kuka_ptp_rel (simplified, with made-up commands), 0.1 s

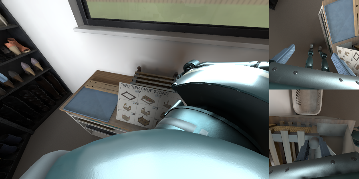R joints 84 119 -108 115 -97 68 129, 190 -543 206, 0 0 -100, -74 67 0, 28. L joints 122 28 -108 73 117 -96 42, 526 169 496, 0 0 -100, 0 -100 0, 110. Torso joints 487. Base. Head -42 47. Camera 88 -53 674, 51 -46 -73, -67 -74 0

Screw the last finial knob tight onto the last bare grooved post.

R: PTP_REL {A1 0.08, A2 0.02, A3 0.22, A4 -0.01, A5 0.10, A6 0.28, A7 11.62}
R: GRIP(0.2)
L: PTP_REL {A1 0.08, A2 -0.08, A3 0.04, A4 -0.20, A5 0.06, A6 -0.16, A7 -0.08}
SET_torso({t1 -1.3})
